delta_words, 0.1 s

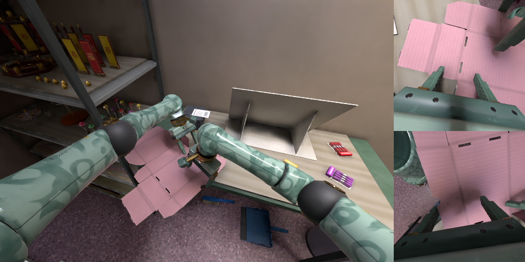R 7 503 294, -17 99 2, -69 -13 72, 96. L -31 517 440, 35 86 -36, -72 0 -69, 70. Base. Head 11 43. Camera 547, 0 68 73, 100 0 0

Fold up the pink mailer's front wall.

R left 17 up 22 away 18 tipaway 1 tipleft 1 close 5 L right 2 down 13 near 3 tipaway 0 open 1 B500500500
